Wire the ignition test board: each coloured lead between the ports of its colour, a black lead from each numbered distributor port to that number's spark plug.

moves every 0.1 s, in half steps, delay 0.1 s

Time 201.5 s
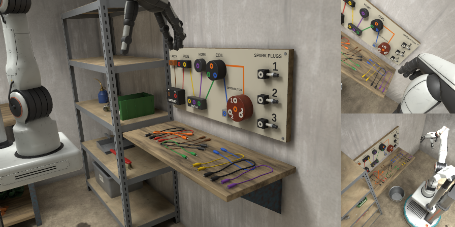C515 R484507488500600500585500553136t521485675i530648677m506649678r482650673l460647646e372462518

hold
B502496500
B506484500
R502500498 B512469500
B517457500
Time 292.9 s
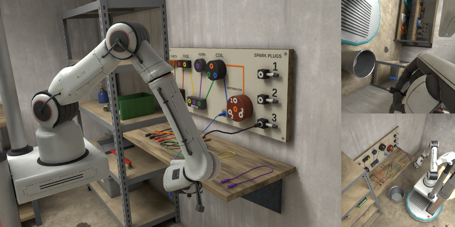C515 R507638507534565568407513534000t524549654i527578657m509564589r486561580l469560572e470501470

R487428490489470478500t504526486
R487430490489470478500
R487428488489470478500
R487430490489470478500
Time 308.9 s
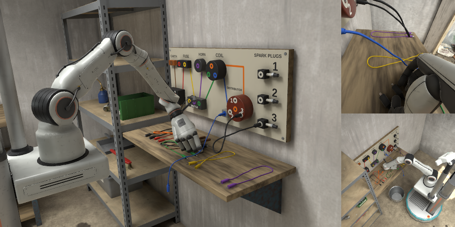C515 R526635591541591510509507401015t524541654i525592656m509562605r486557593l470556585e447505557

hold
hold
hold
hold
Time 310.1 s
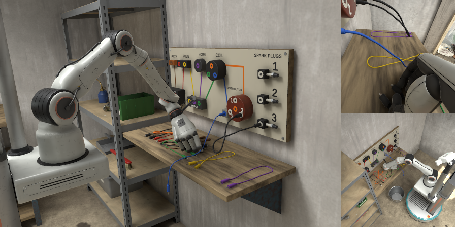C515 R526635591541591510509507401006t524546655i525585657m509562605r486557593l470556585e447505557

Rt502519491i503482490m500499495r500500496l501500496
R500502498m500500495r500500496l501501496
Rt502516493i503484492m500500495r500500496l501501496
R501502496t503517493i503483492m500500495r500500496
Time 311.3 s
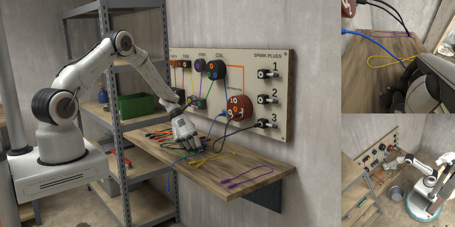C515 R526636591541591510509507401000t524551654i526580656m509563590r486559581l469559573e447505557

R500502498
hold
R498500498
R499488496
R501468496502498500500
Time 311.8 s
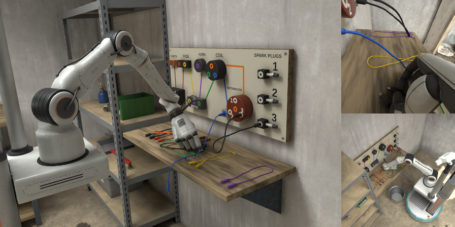C515 R526635591541591510509507401000t524551654i526580656m509564589r486560580l469560572e447505557

R501446496508496501500
R499432496515494506500
R494424497525492509500
R487422504531488510500
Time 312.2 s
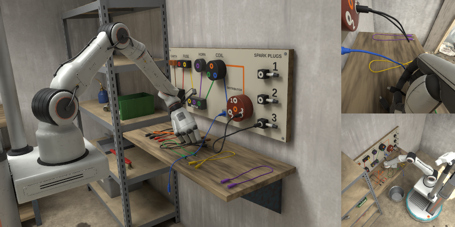C515 R526623592538591519512515402000t524551654i526580656m509564589r486560580l469560572e443492547

R481424508533486512500
R479426509535486513500
R483426504535486513500
R491428493533486512500
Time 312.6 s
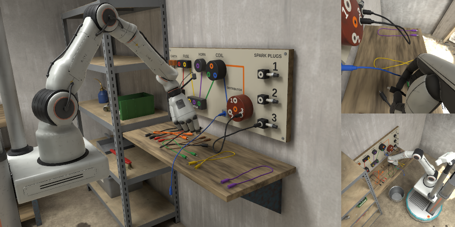C515 R522609595529586541518537409000t524551654i526580656m509564589r486560580l469560572e437480536

R498432486531488512500
R503438480529488512500
R503444480527490512500
R503450480523490509500
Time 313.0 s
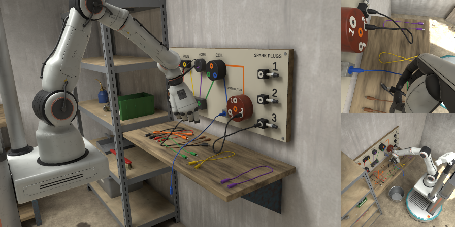C515 R521594594518577562522558422000t524551654i526580656m509564589r486560580l469560572e430471522

R505458480521490509500
R509464477521490509500
R513476476521492507500
R516490474519492507500
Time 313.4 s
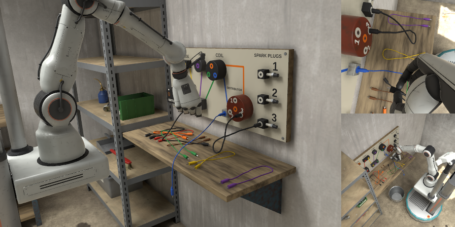C515 R521584591508566575523572434000t524551654i526580656m509564589r486560580l469560572e427468514

R518500470519492507500
R523508467519492507500
R525516467517492506500
R527520465517494506500
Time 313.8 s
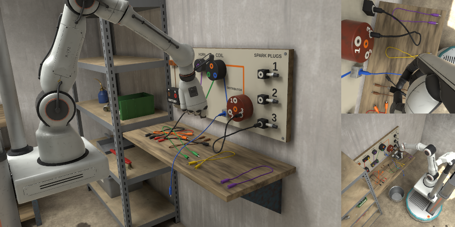C515 R525583586501555584522581446000t524551654i526580656m509564589r486560580l469560572e431469510

R529522464519494507500
R531522462521492507500
R533522464521492507500
R535522466522492505500
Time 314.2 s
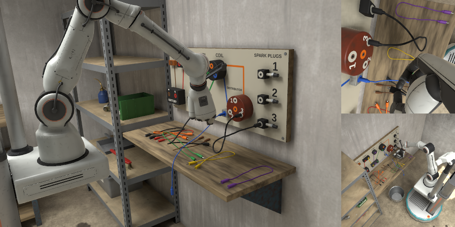C515 R531587580494543590520589459000t524551654i526580656m509564589r486560580l469560572e441473508

R538518475516494504500
R542514487510498503500
R531508496504500501500
R514506498
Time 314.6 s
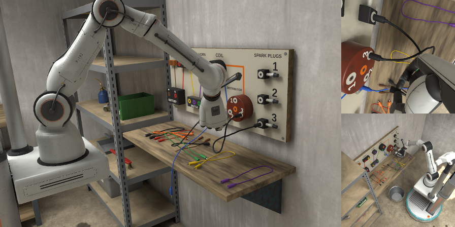C515 R539590575488531594518594471000t524551654i526580656m509564589r486560580l469560572e453480506

hold
hold
hold
hold
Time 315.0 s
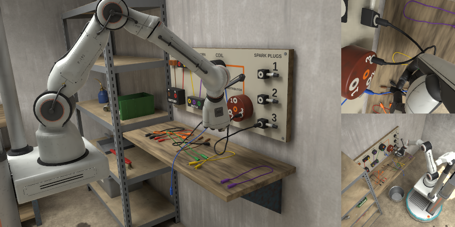C515 R541591575488531594518594471000t524551654i526580656m509564589r486560580l469560572e454481506

hold
hold
hold
hold
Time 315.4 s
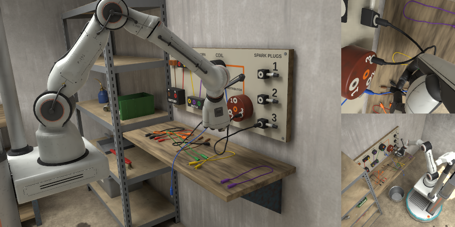C515 R541591575489531594518594471000t524551654i526580656m509564589r486560580l469560572e454481506

hold
hold
R515498508
R532498518500500502500
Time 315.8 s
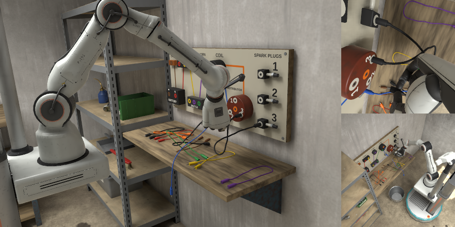C515 R541591575489531594518594471000t524551654i526580656m509564589r486560580l469560572e454481506

R539498523
R538496521500500502500
R528496516
R517498510
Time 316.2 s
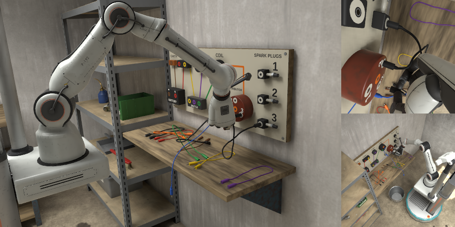C515 R549590580489531594516594471000t524551654i526580656m509564589r486560580l469560572e459485508

R509496507
hold
hold
hold
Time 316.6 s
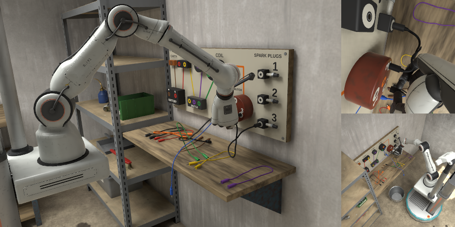C515 R551590582489531594516594471000t524551654i526580656m509564589r486560580l469560572e461487509

hold
hold
hold
hold
R502494500
